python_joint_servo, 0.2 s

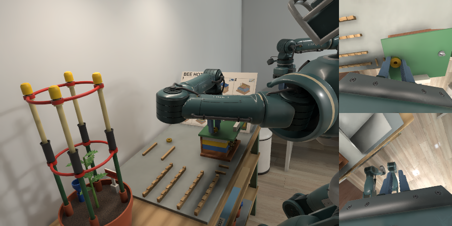R joints 118 63 -102 130 -72 91 65, 328 -228 194, 0 1 -100, 3 -100 -1, 18. L joints 101 53 -96 124 -82 89 73, 367 192 143, 0 0 -100, 5 -100 0, 27. Torso joints 301. Base. Camera -236 798 566, 77 -51 -37, -58 -80 -11
right.servo_j([2.056, 1.103, -1.781, 2.277, -1.253, 1.596, 1.128])
right.gripper.move(0.018)
left.servo_j([1.766, 0.933, -1.667, 2.161, -1.438, 1.561, 1.268])
left.gripper.move(0.027)
torso.move(0.301)
base.move(0.000, 0.000, 0.000)

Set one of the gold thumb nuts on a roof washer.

right.servo_j([2.056, 1.103, -1.780, 2.275, -1.252, 1.597, 1.126])
left.servo_j([1.734, 0.936, -1.634, 2.162, -1.447, 1.568, 0.731])
left.gripper.move(0.000)
